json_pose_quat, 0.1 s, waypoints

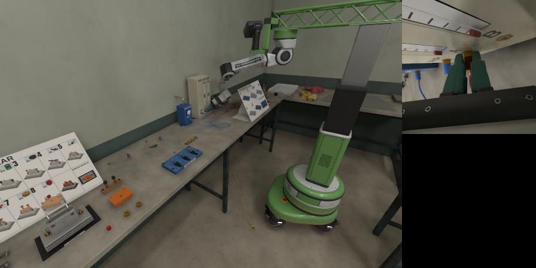R 886 113 909, 62 49 -62, -2 -78 -63, 13. Base. Camera -27 1351 1504, 55 -68 -48, -79 -61 -5
{"arm": {"position": [0.886, 0.113, 0.909], "rotation": [0.312, -0.892, 0.117, -0.306], "gripper": 0.013}, "base": [0.000, 0.000, 0.000]}

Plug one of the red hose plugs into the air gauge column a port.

{"arm": {"position": [0.882, 0.112, 0.911], "rotation": [0.310, -0.888, 0.119, -0.317], "gripper": 0.000}}
